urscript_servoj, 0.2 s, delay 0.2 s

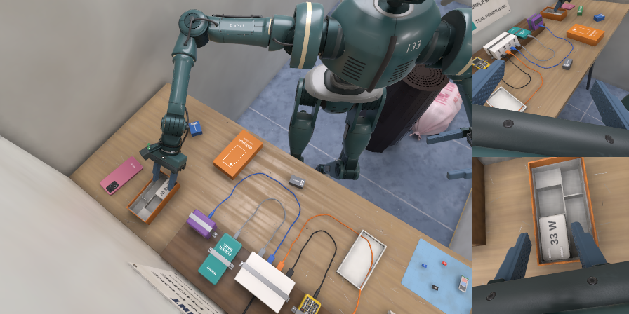R joints 19 95 -39 92 -108 37 37, 461 -616 73, 57 -24 -79, -41 -91 -1, 52. L joints 35 33 -1 122 -79 88 -44, 398 126 287, 15 -92 -37, -94 -2 -34, 110. Torso joints 422. Base. Camera 740 -307 891, -43 -9 -90, -12 99 -4
servoj([0.3399, 1.6533, -0.6748, 1.5989, -1.8850, 0.6448, 0.6397]) # right
rq_move(134) # right
servoj([0.6125, 0.5793, -0.0199, 2.1279, -1.3845, 1.5341, -0.7712]) # left
rq_move(0) # left
set_torso([0.422])
set_base([0.000, 0.000, 0.0000])

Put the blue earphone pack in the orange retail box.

servoj([0.5560, 1.9643, -1.0916, 1.7716, -1.2465, 0.3967, -0.0744]) # right
servoj([0.6178, 0.5793, -0.0213, 2.1279, -1.3841, 1.5347, -0.7668]) # left
set_torso([0.421])
set_base([0.000, 0.000, -0.0001])
